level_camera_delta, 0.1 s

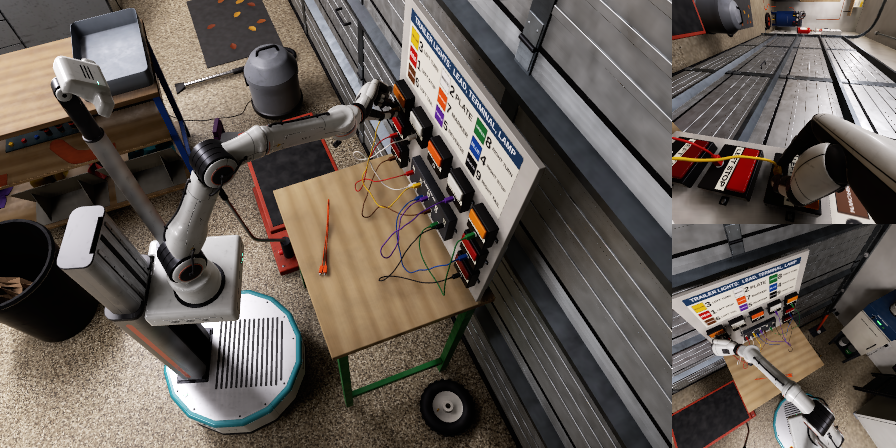R 129 1210 1215, 82 53 23, -20 -12 97, 2, tips 23 51 177, 23 84 179, 9 64 89, -13 61 79, -32 60 72. Base. Camera 1564, -5 85 53, 100 5 0

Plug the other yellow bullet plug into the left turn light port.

R500500500500500500503t501496500i499504500m500499502r500500501l501500501 B500500500
